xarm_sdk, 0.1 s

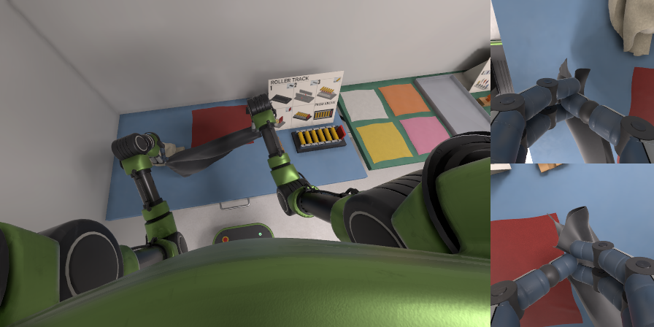R 610 -135 1020, -1 0 -100, -99 12 0, 0, tips 0 -4 141, 12 7 144, -12 5 144. L 489 291 1044, 0 0 -100, 99 -12 0, 0, tips 0 -1 140, 12 -2 143, -12 -2 143. Base. Head -9 66. Camera 93 -8 1764, 40 -6 -91, -15 -99 0
right.set_servo_cartesian([610.2, -135.5, 1019.9, 179.7, -0.1, -96.9])
right.set_gripper_position(0)
right.move_thumb(0.0, -4.3, 140.7)
right.move_index(11.5, 6.6, 144.2)
right.move_middle(-11.5, 5.4, 143.9)
left.set_servo_cartesian([489.2, 291.1, 1044.3, 179.9, 0.2, 82.8])
left.set_gripper_position(0)
left.move_thumb(0.0, -1.0, 139.9)
left.move_index(11.5, -1.9, 143.5)
left.move_middle(-11.5, -1.6, 143.2)
base.move(0.0, 0.0, 0.0)
head.move(-8.6, 65.8)

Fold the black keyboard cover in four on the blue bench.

right.set_servo_cartesian([606.1, -134.4, 982.0, 179.8, -0.1, -97.0])
right.move_thumb(0.0, 14.8, 128.9)
right.move_index(11.5, -10.6, 135.0)
right.move_middle(-11.5, -10.4, 135.8)
left.set_servo_cartesian([488.0, 289.7, 1039.1, 179.9, 0.2, 82.8])
left.move_thumb(0.0, -17.7, 129.3)
left.move_index(11.5, 13.4, 135.1)
left.move_middle(-11.5, 13.1, 134.8)
